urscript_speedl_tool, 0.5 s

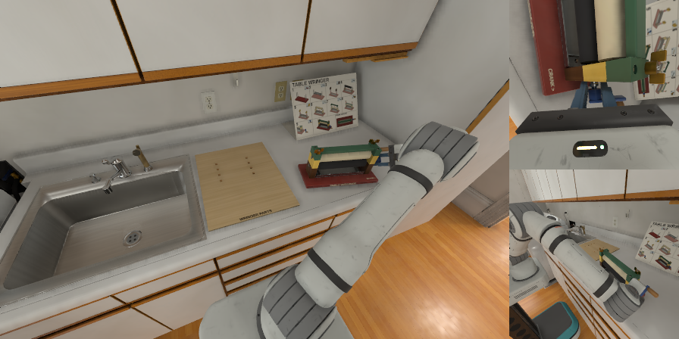R 522 570 649, -41 65 64, -8 -73 68, 23. Base. Camera 649, 0 69 72, 100 0 0

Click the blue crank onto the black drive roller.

speedl(in_tool([0.002, 0.000, 0.002, 0.01, 0.01, 0.00]), a=5)
rq_move(158)
set_base([0.000, 0.000, 0.000])
